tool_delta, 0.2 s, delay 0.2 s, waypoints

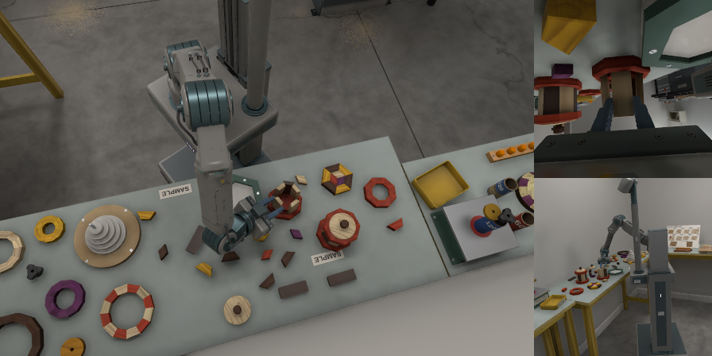R 91 1022 316, 69 48 54, -62 0 78, 31. Base. Camera 1097, 6 93 37, 100 -6 0

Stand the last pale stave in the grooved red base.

R500500500500501501515 B501500500
